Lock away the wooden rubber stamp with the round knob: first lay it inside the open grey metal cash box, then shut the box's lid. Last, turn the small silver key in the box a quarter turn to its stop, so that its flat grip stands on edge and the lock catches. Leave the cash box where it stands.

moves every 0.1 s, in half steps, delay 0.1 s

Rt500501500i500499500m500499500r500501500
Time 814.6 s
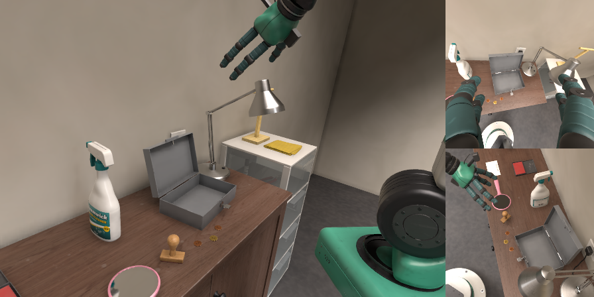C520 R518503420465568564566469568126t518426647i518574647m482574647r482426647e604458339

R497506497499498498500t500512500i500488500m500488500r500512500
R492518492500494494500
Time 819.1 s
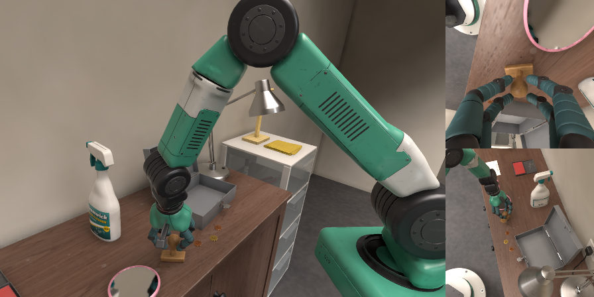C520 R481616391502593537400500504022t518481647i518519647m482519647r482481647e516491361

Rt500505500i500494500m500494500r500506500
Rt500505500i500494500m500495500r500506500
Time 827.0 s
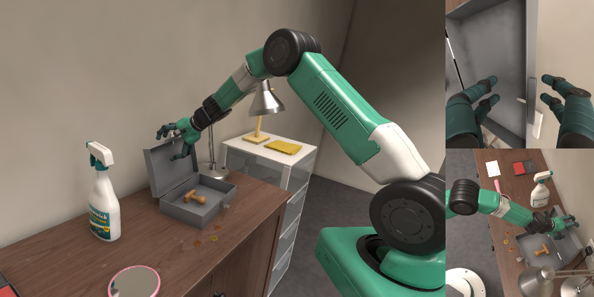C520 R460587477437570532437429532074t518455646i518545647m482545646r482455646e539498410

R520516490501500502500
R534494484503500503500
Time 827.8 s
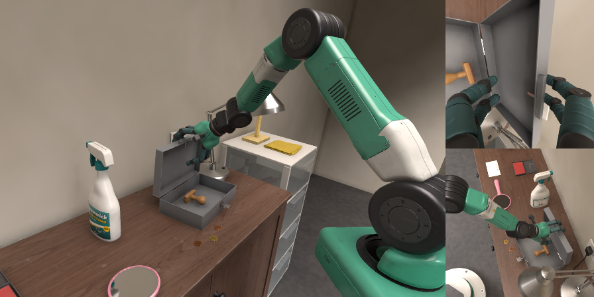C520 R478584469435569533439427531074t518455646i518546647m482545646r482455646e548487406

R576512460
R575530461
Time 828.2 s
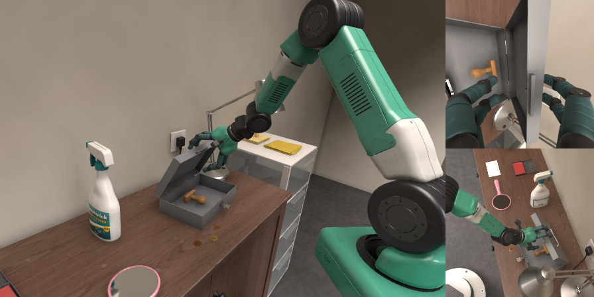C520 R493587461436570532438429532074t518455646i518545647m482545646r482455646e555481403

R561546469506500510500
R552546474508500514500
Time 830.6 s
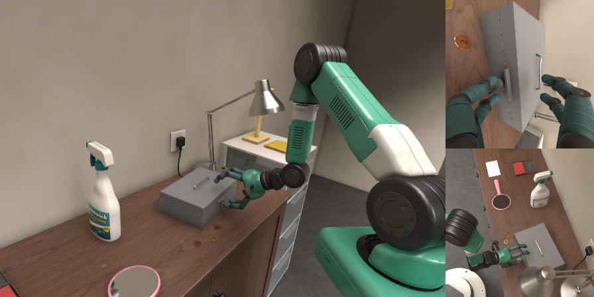C520 R515610450424553538455415529072t518456647i518544647m482544646r482456647e562502426

R523506488435532527500t500512500i500488500m500488500r500512500
R518508491425538529500t500512500i500488500m500488500r500512500
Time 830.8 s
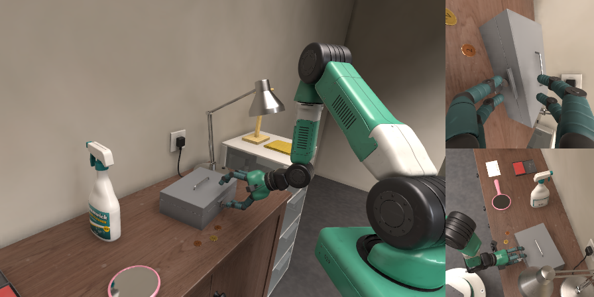C520 R517611448423553536464418544054t518465647i518536647m482536646r482465647e565501427

R514510492419540529500t500512500i500488500m500488500r500512500
R513512490419540529500t500512500i500488500m500488500r500512500
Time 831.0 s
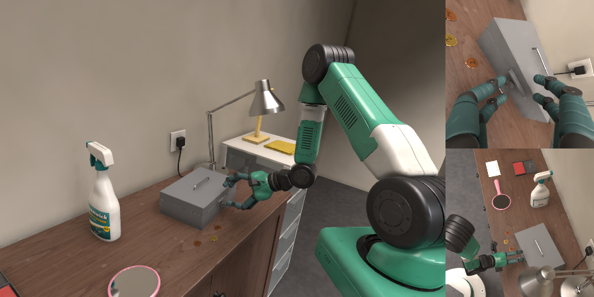C520 R519611447422554532478429567041t518472647i518529647m482529647r482471647e568502428

R513516490418540527500t500503499i500496499m500496499r500504499
R511516491417540524500t500511496i500483494m500484494r500517494
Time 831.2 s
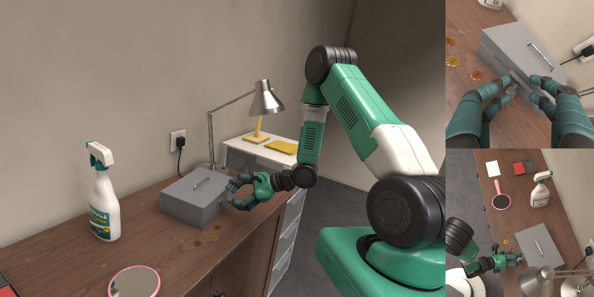C520 R521612446421555528494448585027t518480647i518522647m482522647r482478647e570502429

R511518491416540522500t500503499i500496499m500496499r500504499
R511518491417540519500t500512497i500484495m500484495r500516495
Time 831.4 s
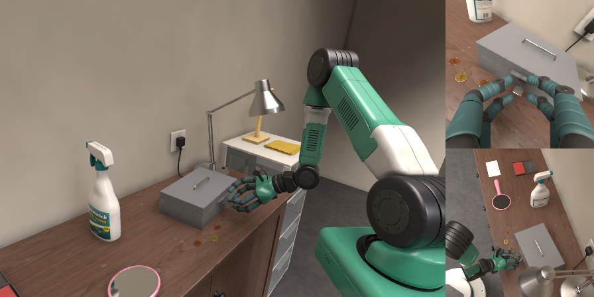C520 R522614445420555523509473596019t518483645i518518645m482518645r482482645e572504430

R510518492419540514500t500497502i500504503m500503503r500496503
R508520492418540512500t500503500i500494499m500495499r500506499
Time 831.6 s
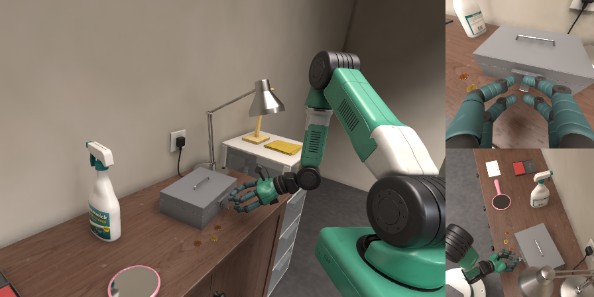C520 R523616444419555519523501597008t518487644i518512644m482512644r482488644e574505431

R506520493420538509500t500494503i500507504m500507504r500492504
R506520493421538509500i500505502m500505502r500495502
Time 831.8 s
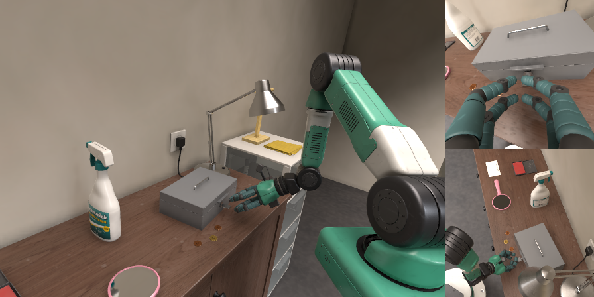C520 R523618443419557514535528589008t518487645i518511645m482511644r482489645e575507432

R503516497422536506500
R500516496424536503500
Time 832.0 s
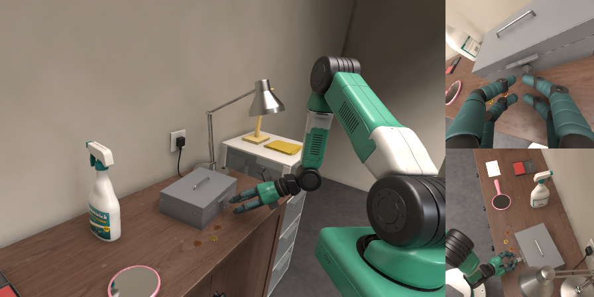C520 R524620442418557509544551574012t518485646i518513646m482513646r482487646e576508433

R497514499434532501500
R496514502445526499500
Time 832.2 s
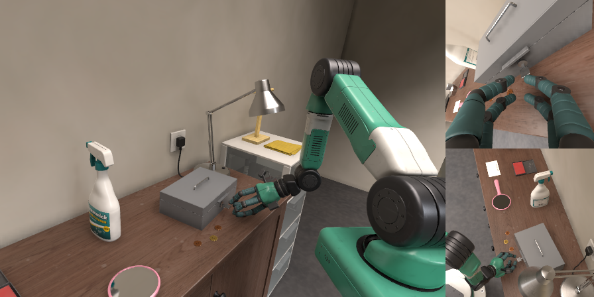C520 R524621442418558504551568553015t518484647i518515647m482515646r482485646e576510434

R491510504461518499500
R485508506476510499500
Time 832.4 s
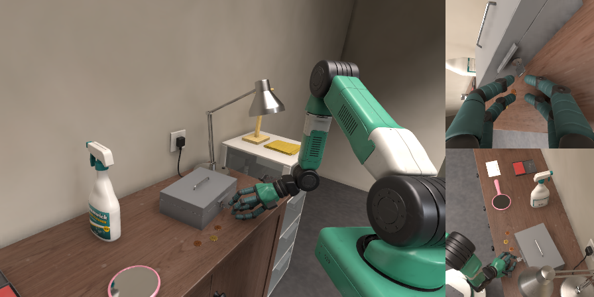C520 R524622442419558501555577534016t518484647i518516647m482516646r482485646e576511435

R482506508
R480506510
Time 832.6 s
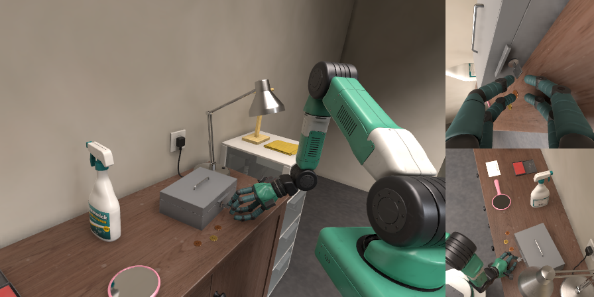C520 R523623442419558498556579524016t518484647i518516647m482516646r482485646e575512435

R484504509
R490502506
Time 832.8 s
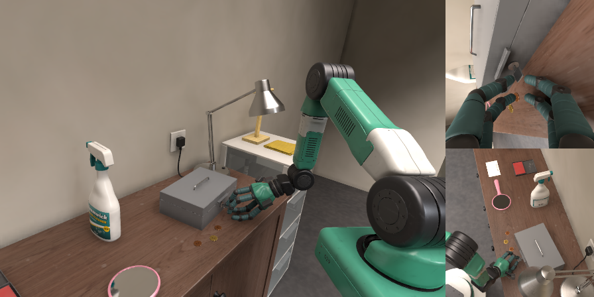C520 R521624443419558498556579523016t518484647i518516647m482516646r482485646e573512435

hold
hold
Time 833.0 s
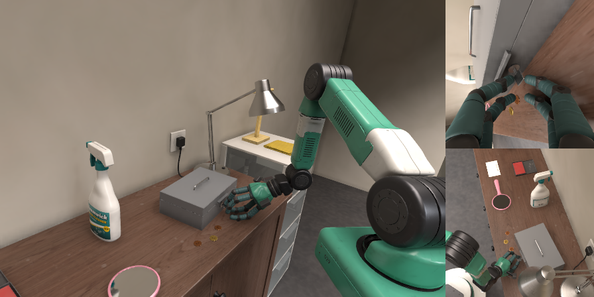C520 R519624444419558498556579523016t518484647i518516647m482516646r482485646e572513435

hold
R498498501
Rt500506500i500495500m500496500r500505500
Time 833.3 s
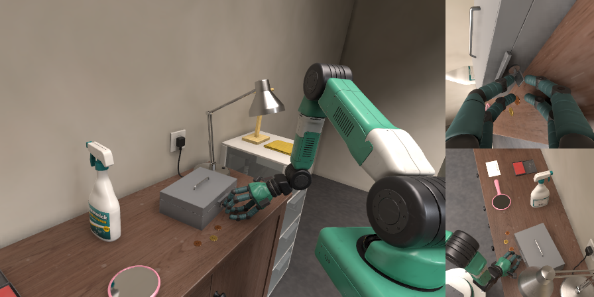C520 R519624444419558498556579523016t518484647i518516647m482516646r482485646e572513435

hold
Rt500506500i500495500m500495500r500505500
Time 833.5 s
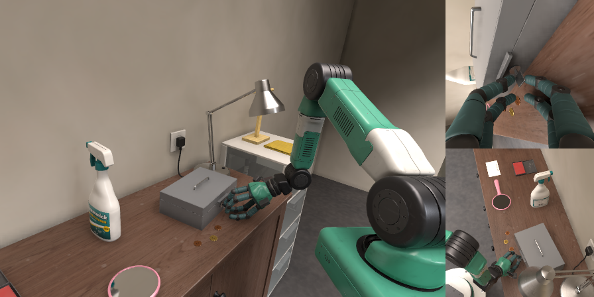C520 R519624444419558498556579523011t518487647i518514647m482514646r482486647e572513435

Rt500506500i500495500m500495500r500505500
Rt500506500i500499500m500495500r500505500
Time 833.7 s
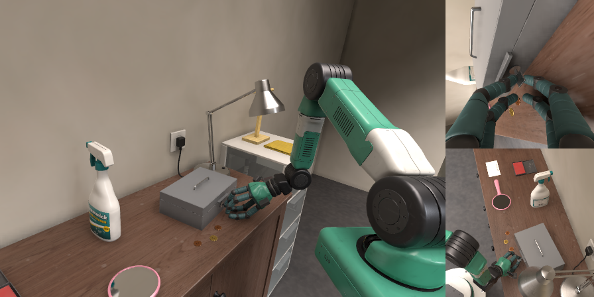C520 R519624444419558498556579523006t518490647i518512647m482512646r482489647e572513435

Rt500501499i500500499m500495500r500505500
Rt500500499m500495500r500505500
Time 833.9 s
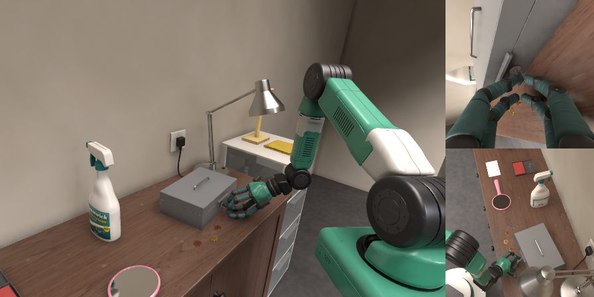C520 R519624444419558498556579523004t518492648i518513647m482508647r482493647e572512435

Rt500508497i500490496m500494497r500507497
Rt500518492i500476489m500480489r500520488
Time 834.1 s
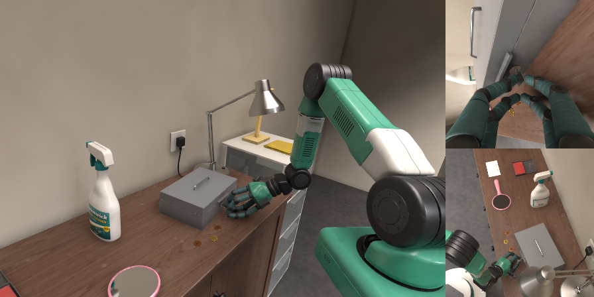C520 R519624444419558498556579523005t518491647i518513647m482507647r482494647e572513435

Rt500526485i500464479m500469478r500532477
Rt500527483i500462475m500466476r500534475
R501500502503498497500m500467477r500533477
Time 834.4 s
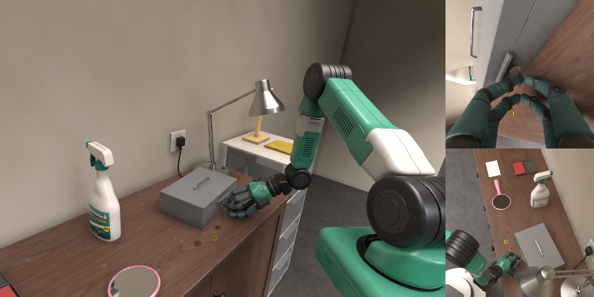C520 R519624444419558498556579523000t519495646i518511647m482506645r482496645e572513435

R503500501508494492500t500525485
R503500503515486485500r500532477
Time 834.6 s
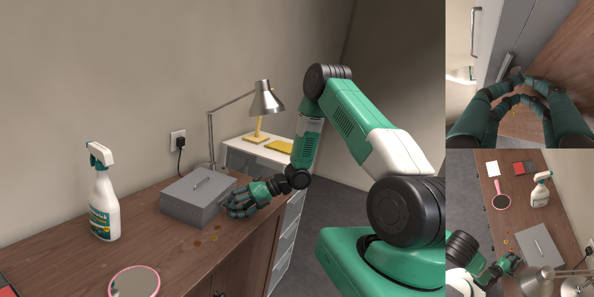C520 R519624444419558498556579524000t519496646i518510647m482505645r482496645e572512435

R503500503524478479500i500462475
R504500505532472472500
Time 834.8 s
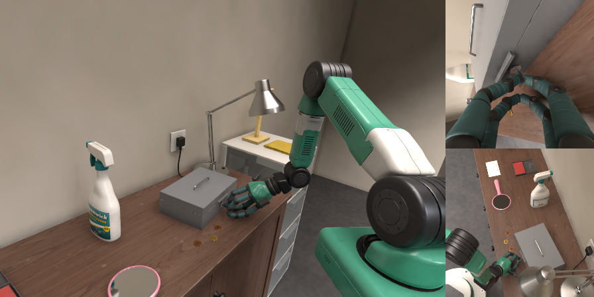C520 R519624444421561497558576529000t519496646i518510647m482505645r482496645e571511434

R504500505536470468500
R504500505540470466500
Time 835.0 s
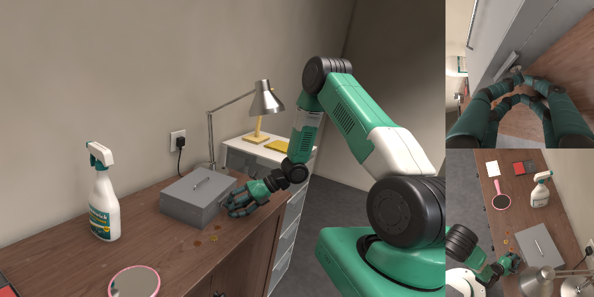C520 R520624444426568497561568542000t519496646i518510647m482505645r482496645e569508432

R502500506543468467500
R502500506546470470500
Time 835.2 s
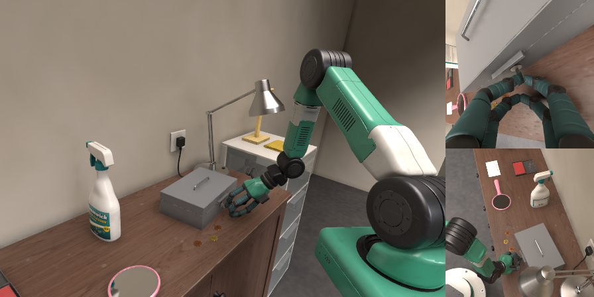C520 R520624444434575499562555556000t520496646i518510647m482505645r482496645e566504428

R502500506547470472500
R502500504547472472500t498522487i501462474
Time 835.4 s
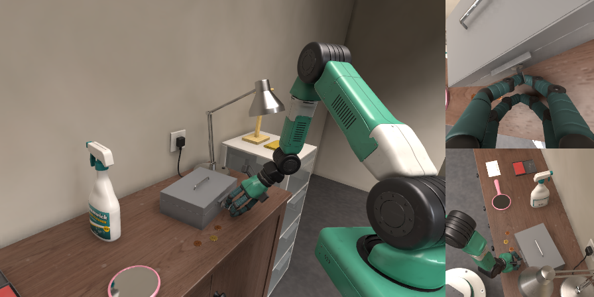C520 R521625445442581504560540569000t520497645i518511647m482505645r482496645e563500425

R502500504548472474500
R501500502548474474500
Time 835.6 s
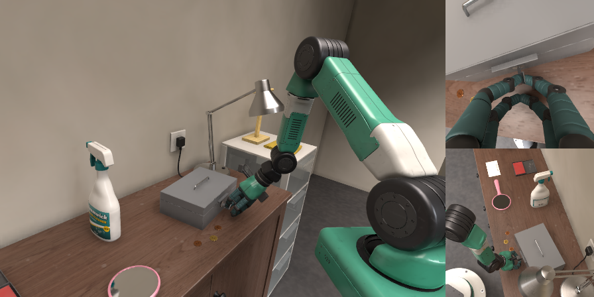C520 R521625446448585512556523579000t520497645i518511647m482505645r482496645e560498422

R501500502548476474500
R499498503547478472500i501462473
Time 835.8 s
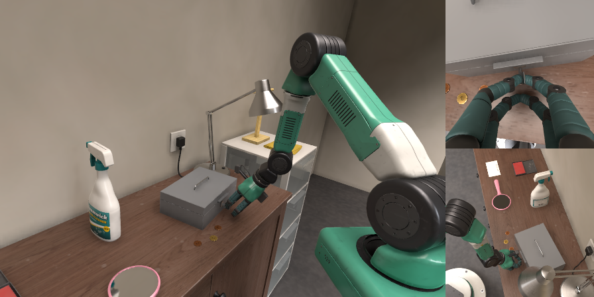C520 R521625446454586521550506586000t520498645i518511647m482505645r482496645e556497420

R499498503549480471500i501461473
R498498501551482470500i501461473
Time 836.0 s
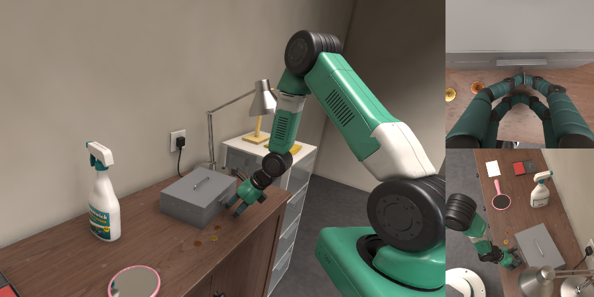C520 R521625446460586531544489589000t520498645i518511647m482505645r482496645e552496417

R498498501552482470500t498521487i502461473
R499498503552482470500i502461473
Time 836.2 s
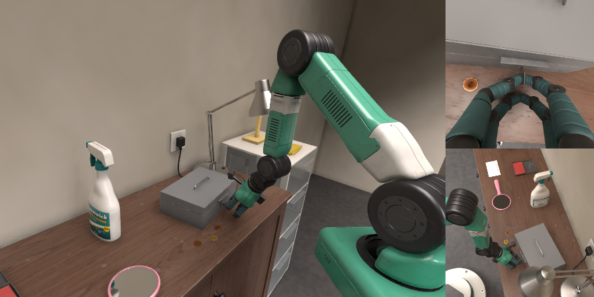C520 R522625447466584542537471588000t520498645i518511647m482505645r482496645e547497415

R501498502551482472500i502461473
R501496502547482478500i502461473
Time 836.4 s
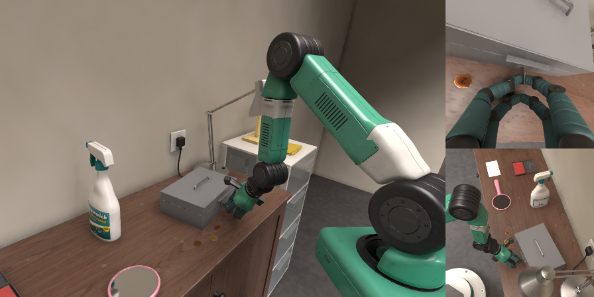C520 R522625447471579553528454584000t520498645i518510647m482505645r482496645e541500413

R501496502540482481500i502462473
R501496502530488488500i502461472
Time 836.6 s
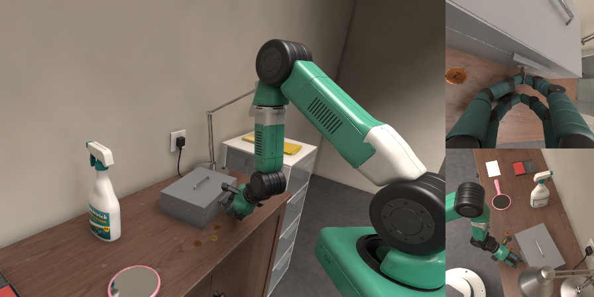C520 R522625448473572564519439577000t520497645i518511647m482505645r482496645e535504412

R498498501518492492500t496521488i502460472
Rt496520488i503459471
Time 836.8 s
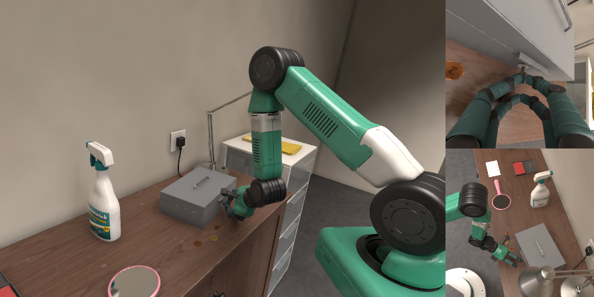C520 R522625448474567569512431571000t521497645i518512648m482505645r482496645e532508412

R500498500506498498500i503459470
Ri503459470
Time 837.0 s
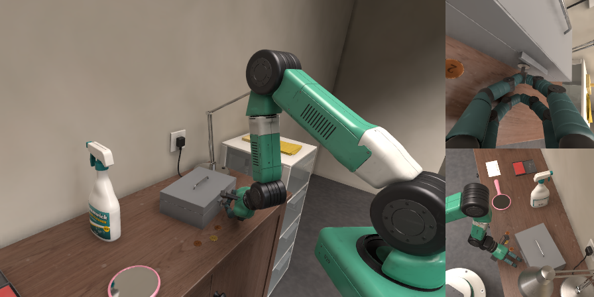C520 R522625448473565571510429570000t521498645i518512648m482505645r482496645e531509412

Ri503459470
Ri504459470
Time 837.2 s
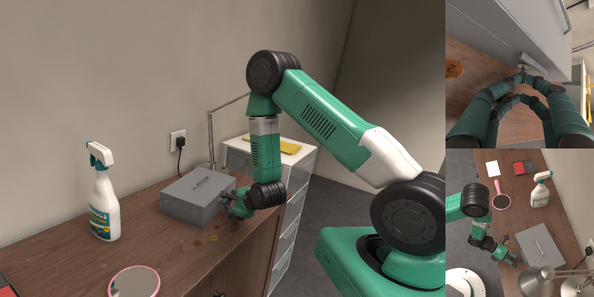C520 R522625448473565571510429569000t521497645i518512648m482505645r482496645e531509412

R499496498503500501500t498511494i502474486m500480489r500519489
R499496498497502503500t500501499i500497499m500498499r500502499
R499496498489504505500t500498500i500502500m500502500r500498500
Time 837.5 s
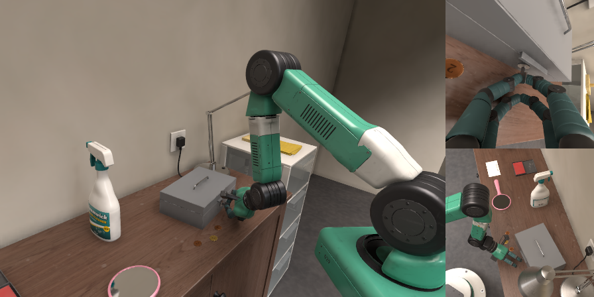C520 R522625448473565571510429569000t521497645i518512648m482506645r482496645e531509412

R499498498480508508500t500496500i500505500m500504500r500497500
R499500498470510512500t499492500i500507499m500506500r500494500
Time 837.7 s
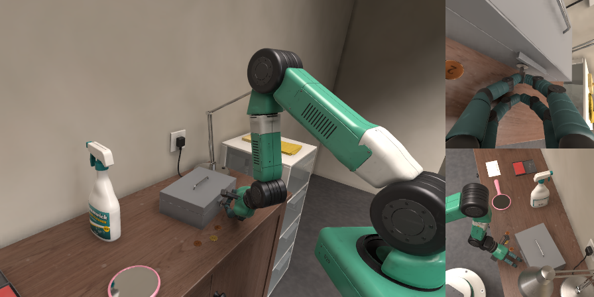C520 R522624448473567569512431571001t521495646i518513649m482507646r482494646e532507412

R500502500462512518500t498491500i500504498r500494500
R500498500456514520500t498494501i500500499m500504501r500494501
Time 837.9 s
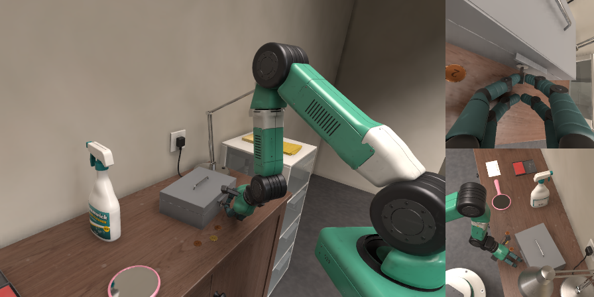C520 R522624448472572564517439577008t521492645i518516648m482509645r482492646e535504412

R504496498455514523500t498497501i500497499m500503501
R507488497457514522500t499488501i500507500m500512501r500487501
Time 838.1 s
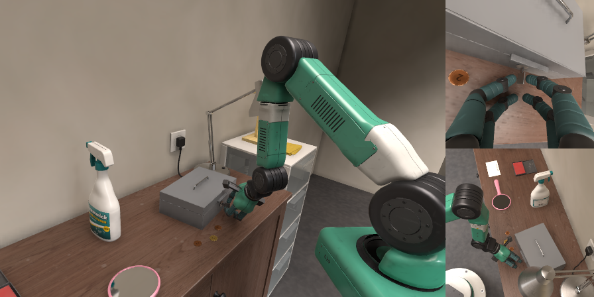C520 R522625447470578555525451584015t520487646i518518647m482512646r482488646e541500413

R516474496460512523500t499483500i500514499m500517500r500483500
R526452494466510523500t500491500i500508500m500510500r500490500
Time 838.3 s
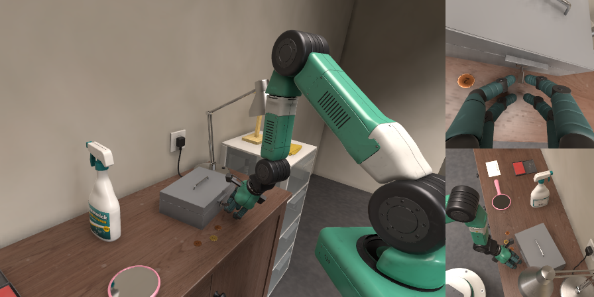C520 R522623447465584542534469589023t519480647i518519647m482518647r482482647e550494414

R537432491472508522500t500486500i500515500m500516500r500484500
R542414487478506520500t500487500i500514500m500514500r500486500
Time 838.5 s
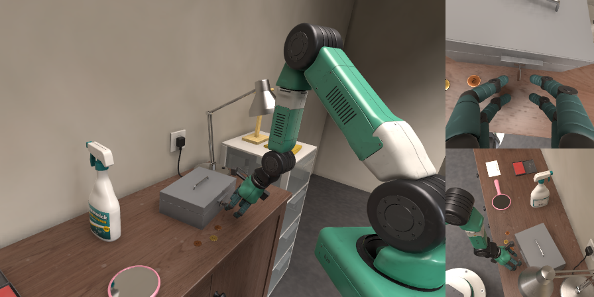C520 R524620446461585536538479590038t519473646i518526647m482526646r482474647e554492414

R544402486483506518500
R543402482486504514500
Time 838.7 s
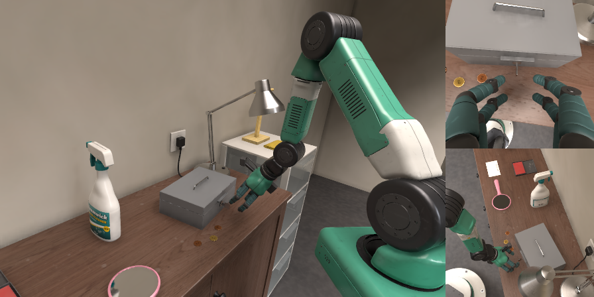C520 R528612445456584530541489591052t519465647i518533647m482533647r482467647e562485411

R538410482490504513500
R529428486491502510500i500501500
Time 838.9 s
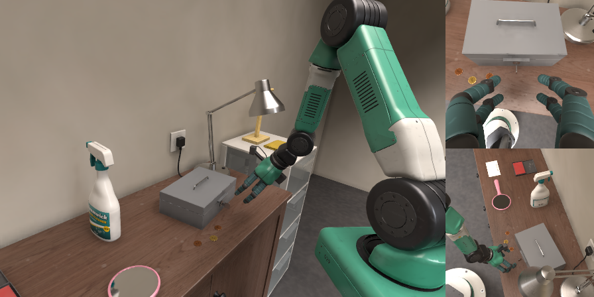C520 R532602443452583528543495590063t519460646i518539647m482539647r482461647e569477405

R518448491494502507500
R511470495
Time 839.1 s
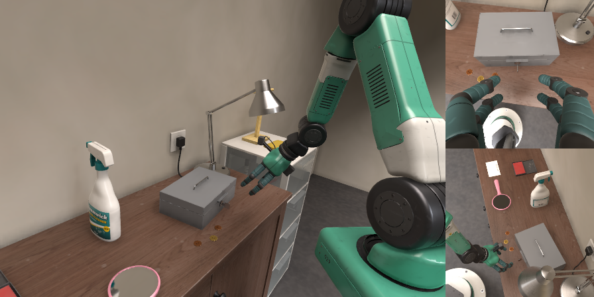C520 R535594442450582526544499590064t519460646i518540647m482539646r482461647e575472399

hold
hold
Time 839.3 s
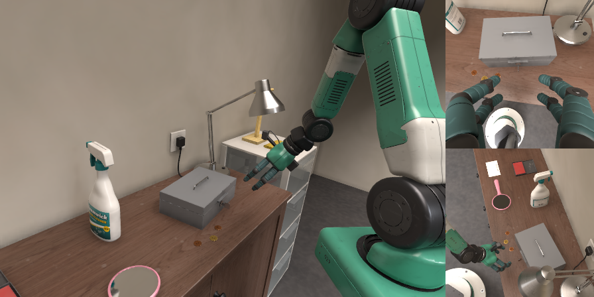C520 R537591441449582525545500589064t519460646i518540647m482539646r482461647e577470396

hold
hold
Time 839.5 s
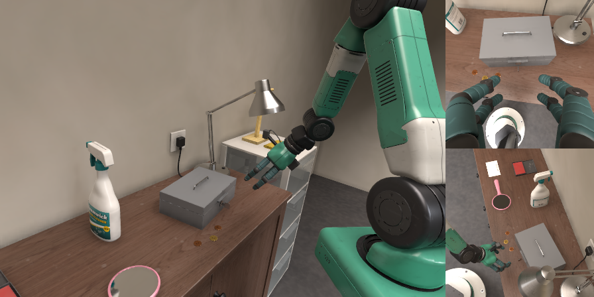C520 R537591441449582525545501589064t519460646i518540647m482539646r482461647e577470396

hold
R500498500
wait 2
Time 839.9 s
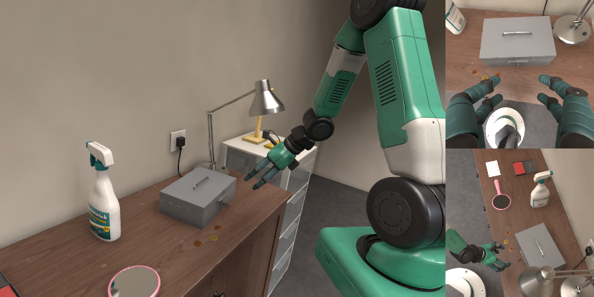C520 R537590441449582525545501590064t519460646i518540647m482539646r482461647e577470396

hold
hold
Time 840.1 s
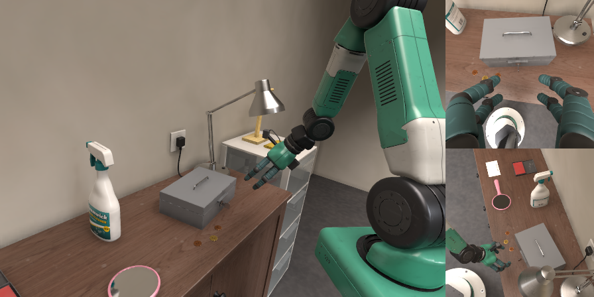C520 R537590441449582525545500590064t519460646i518540647m482539646r482461647e577470396

hold
hold
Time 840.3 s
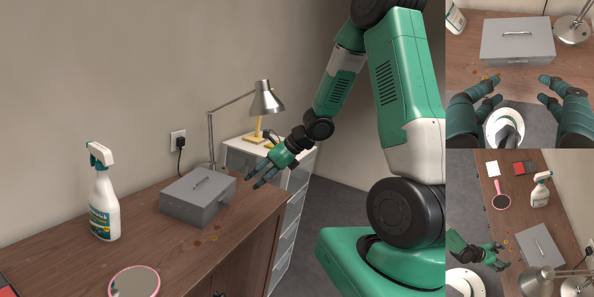C520 R537590441449582525545500590064t519460646i518540647m482539646r482461647e577470396

hold
hold
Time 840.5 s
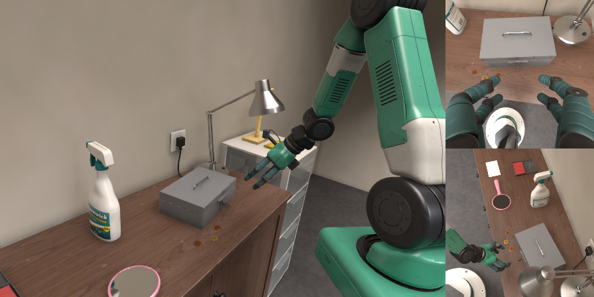C520 R537590441449582525545500590064t519460646i518540647m482539646r482461647e577470396

hold
hold
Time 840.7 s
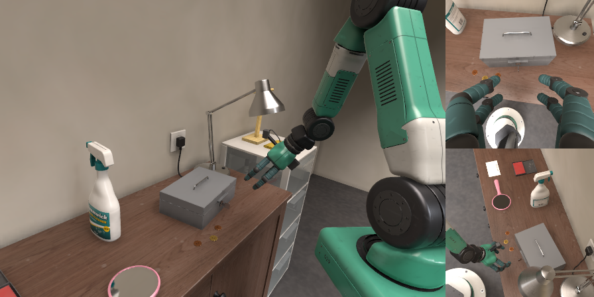C520 R537590441449582525545500590064t519460646i518540647m482539646r482461647e577470396

done
